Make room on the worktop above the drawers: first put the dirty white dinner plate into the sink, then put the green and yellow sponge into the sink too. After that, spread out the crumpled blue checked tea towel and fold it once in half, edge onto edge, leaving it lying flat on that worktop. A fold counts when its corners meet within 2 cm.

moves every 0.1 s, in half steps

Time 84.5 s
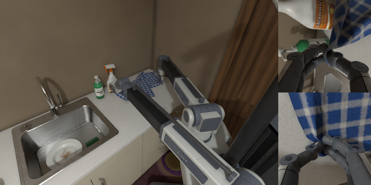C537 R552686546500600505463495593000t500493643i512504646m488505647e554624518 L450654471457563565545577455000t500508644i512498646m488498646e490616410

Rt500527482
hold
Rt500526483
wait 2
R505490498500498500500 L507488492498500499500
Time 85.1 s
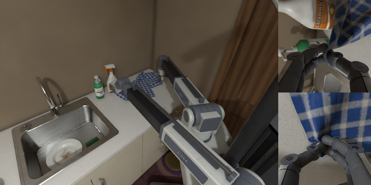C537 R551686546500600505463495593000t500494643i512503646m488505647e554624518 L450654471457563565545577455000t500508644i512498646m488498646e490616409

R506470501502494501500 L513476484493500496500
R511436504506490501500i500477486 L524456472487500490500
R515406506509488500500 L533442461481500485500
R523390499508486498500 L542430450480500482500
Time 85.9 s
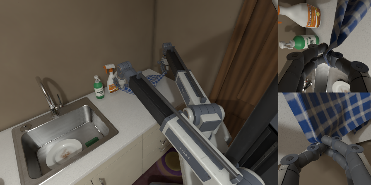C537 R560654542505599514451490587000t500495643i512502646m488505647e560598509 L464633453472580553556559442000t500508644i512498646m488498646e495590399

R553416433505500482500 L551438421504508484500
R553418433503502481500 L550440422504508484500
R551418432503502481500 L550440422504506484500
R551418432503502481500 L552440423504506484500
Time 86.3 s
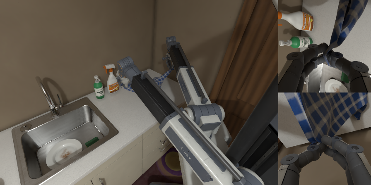C537 R571637529517597517451494587000t500495643i512502646m488505647e563585495 L474621438483581557559554441000t500507644i512498646m488498646e499580383

R552418431503502481500 L551440421504506484500
R550418430503502481500 L551440421504508484500
R552418431503502481500 L550440422503508483500
R551418432503502481500 L550440422503508483500
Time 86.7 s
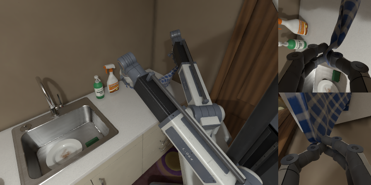C537 R581621515529594519451498587000t500495642i512502646m488505647e565574480 L484609422495580559562549439000t500507644i512498646m488498646e502571368

R551418432503504481500 L550440422504506484500
R551418432503504481500 L550440422504506484500
R552418431503502481500 L550440422504508484500
R552418431503502481500 L550440422504508484500
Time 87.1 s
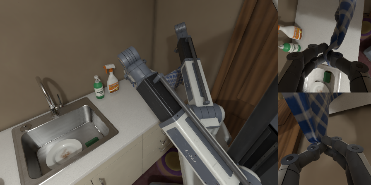C537 R592605501541589521453501588000t500495642i512502646m488504647e568563467 L494597407506579562564544438000t500507644i512498646m488498646e506562353

R552418431503502481500t500525484 L551440421504508484500
R552418431503502481500 L550440422503506483500
R552420431503502481500 L550442422503508483500
R550422434503502481500 L548444426504508484500
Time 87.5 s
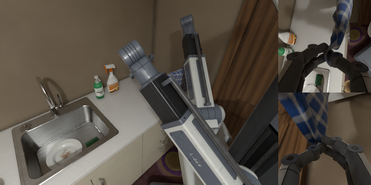C537 R602588487552583522454505589000t500496642i512502646m488504647e571554454 L505585391517576563566539436000t500507644i512498646m488498646e509555339

R546428438503504483500 L545448431503506486500
R535444453502504485500 L534458448502504488500
R524462470501502489500 L522472464502504492500
R510482485 L510486483
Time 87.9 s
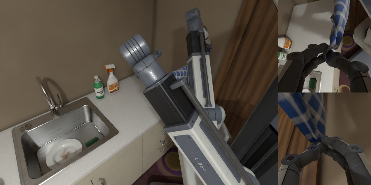C537 R609577477560577522456508589000t500496642i512502646m488504646e573548446 L512577380525573564567535434000t500507644i512498646m488497646e512550330

hold
R501498498
hold
L499498497
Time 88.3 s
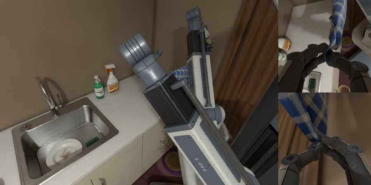C537 R610576477560577522456508589000t500496642i512502646m488504646e573547446 L513577379525573564567535434000t500507644i512498646m488497646e512549329

hold
hold
hold
hold
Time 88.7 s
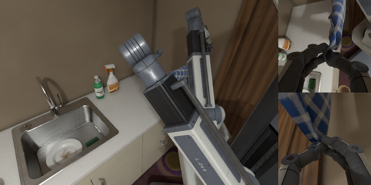C537 R610576477560577522456508590000t500496642i512502646m488504646e573547446 L512577379526573564567535434000t500507644i512498646m488497646e512549329

hold
hold
hold
hold
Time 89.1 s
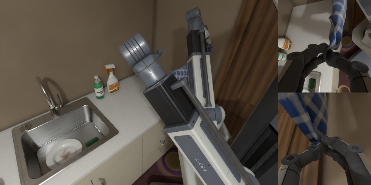C537 R610576477560577522456508590000t500496642i512502646m488504646e573547446 L512577379526573564567535434000t500507644i512498646m488497646e512549329

hold
hold
hold
hold
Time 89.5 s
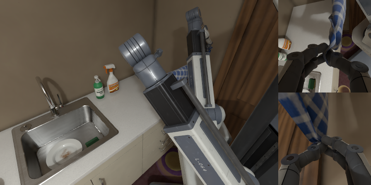C537 R610576477560577522456508590000t500496642i512502646m488504646e573547446 L512577379525573564567535434000t500507644i512498646m488497646e512549329

hold
hold
hold
hold
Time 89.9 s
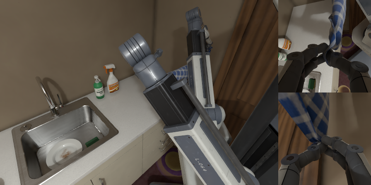C537 R610576477560577522456508590000t500496642i512502646m488504646e573547446 L512577379525573564567535434000t500507644i512498646m488497646e512549329

hold
hold
hold
hold
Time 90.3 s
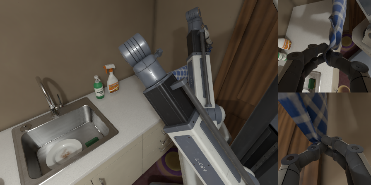C537 R610576477560577522456508590000t500496642i512502646m488504646e573547446 L512577379525573564567535434000t500507644i512498646m488497646e512549329

hold
hold
hold
hold
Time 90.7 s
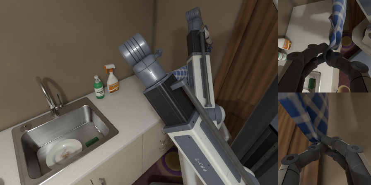C537 R610576477560577522456508590000t500496642i512502646m488504646e573547446 L512577379525573564567535434000t500507644i512498646m488497646e512549329

hold
hold
hold
hold
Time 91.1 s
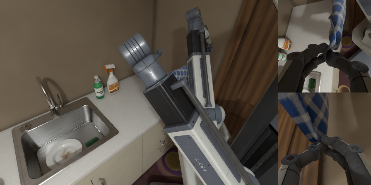C537 R610576477560577522456508590000t500496642i512502646m488504646e573547446 L512577379525573564567535434000t500507644i512498646m488497646e512549329

hold
hold
hold
hold
R492500507506498501500 L498506503499500502500
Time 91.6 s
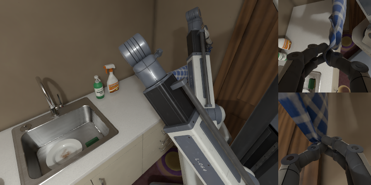C537 R610576477560577522456508590000t500496642i512502646m488504646e573547446 L512577379525573564567535434000t500507644i512498646m488497646e512549329

R481504517511496504500 L496516511498498503500
R466510532518492508500 L491534525497496510500
R456512542523488513500 L486548533494494515500
R449512547528486516500 L486554538495492518500
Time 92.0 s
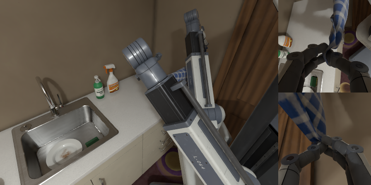C537 R604578483555576534452496588000t500496642i512502646m488504646e571549445 L511583384519576562566537435000t500507644i512498646m488497646e513554334

R444508547532484516500 L486554538495492518500
R444502542534484517500 L487552536496492516500
R449496538533484518500 L486550533494492515500
R452492533531484517500 L487546532496492516500
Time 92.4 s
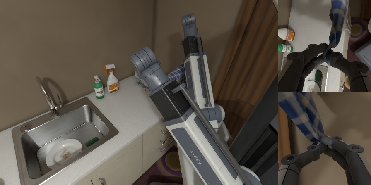C537 R594580492544572553445475580000t500495642i512502646m488504646e569553442 L508593391509579561565542436000t500507644i512498646m488498646e517561341

R452490528531484517500 L487546532496494516500
R451486526532482516500 L489544533497494514500
R452482524531482517500 L489544533495494513500
R453480522531482517500 L488544530495494513500
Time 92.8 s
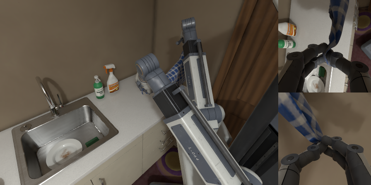C537 R583577500527561575441450563000t500495643i512502646m488504646e568557437 L505604399496582558563547438000t500507644i512498646m488498646e520568347

R455478519531482519500 L488544530494494515500
R456474514529480518500 L488544530496494516500
R455470511528480520500 L490544531497494514500
R453466511528480520500 L487546532497492514500
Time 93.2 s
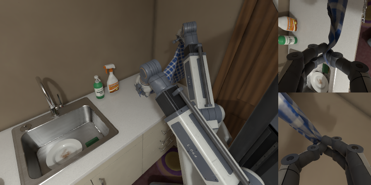C537 R573572505510547588442431543000t500495643i512502646m488504646e569561433 L502614406486583555560551439000t500507644i512498646m488498646e524576354

R449462509527478522500 L487550536496492516500
R443458505524478523500 L485556540496492516500
R435454503521478523500 L484560546497494514500
R417458502517480523500 L481564556499496511500
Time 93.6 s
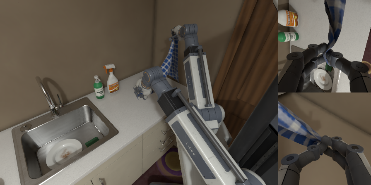C537 R561564507490531595448417522000t500495643i512502645m488504646e569563432 L499626414474582551558555440000t500507644i512498646m488498646e526585362

R403462501511480525500 L479568562502498505500
R395466499505482524500 L479568566503500502500
R395464496501482523500 L477566565503500502500
R395464492499482522500 L480564565503500502500
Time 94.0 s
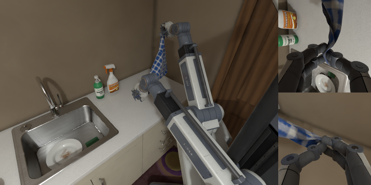C537 R540557508474523594461409512000t500495643i512502645m488503646e560560433 L495640428472581552557558441000t500507644i512498646m488498646e524596374

R397462488499482522500 L481564563506500501500
R400462483500482521500 L481564563506502501500
R399460480500482521500 L478564564504502500500
R401458477499484522500 L478562564504500500500
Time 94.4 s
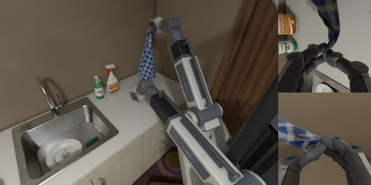C537 R521551506462520590472405509000t500495643i512502645m488503646e549555434 L492652440472579554556559442000t500507644i512498646m488498646e520608386

R402458475499484522500 L479562562504500500500
R406458471498484520500 L482560557506500501500
R415462471497484517500 L484554553
R436470476498488512500 L488540539
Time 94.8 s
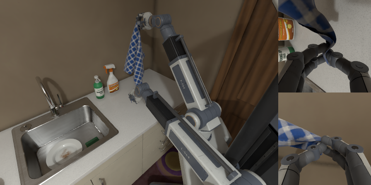C537 R499542501449514585486401508000t500495643i512502645m488503646e539551434 L487667454472577557556561444000t500507644i512498646m488498646e516619396

R460478482500492509500 L493524526502500501500
R483486490500496504500 L497510510
hold
R502496497 L501498498
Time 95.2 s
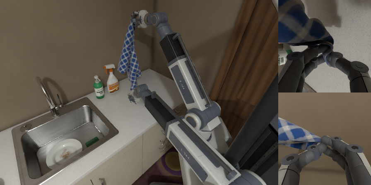C537 R493539500446513583489401508000t500495643i512502645m488503646e536549434 L486670458471577557556562445000t500507644i512498646m488498646e515622400

hold
hold
hold
hold
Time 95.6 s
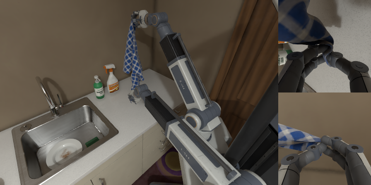C537 R493539500446513583489401508000t500495643i512502645m488503646e536549434 L486670458471577557556562445000t500507644i512498646m488498646e515623400

hold
hold
hold
hold
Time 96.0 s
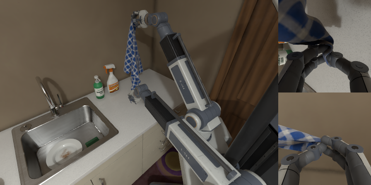C537 R493539500446513583489401508000t500495643i512502645m488503646e536549434 L486670458471577557556562445000t500507644i512498646m488498646e515623400

hold
hold
hold
hold
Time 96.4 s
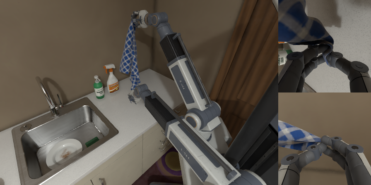C537 R493539500446513583489401508000t500495643i512502645m488503646e536549434 L486670458471577557556562445000t500507644i512498646m488498646e515623400

hold
hold
hold
hold
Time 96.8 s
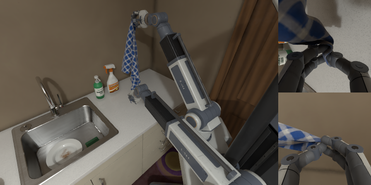C537 R493539500446513583489401508000t500495643i512502645m488503646e536549434 L486670458471577557556562445000t500507644i512498646m488498646e515623400

hold
hold
hold
hold
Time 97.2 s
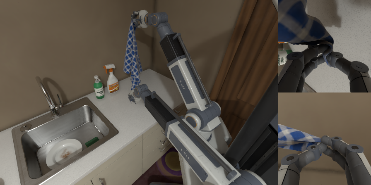C537 R493539500446513583489401508000t500495643i512502645m488503646e536549434 L486670458471577557556562445000t500507644i512498646m488498646e515623400

hold
hold
hold
hold
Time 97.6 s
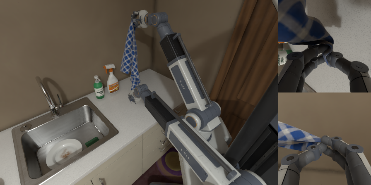C537 R493539500446513583489401508000t500495643i512502645m488503646e536549434 L486670458471577557556562445000t500507644i512498646m488498646e515623400

hold
hold
hold
hold
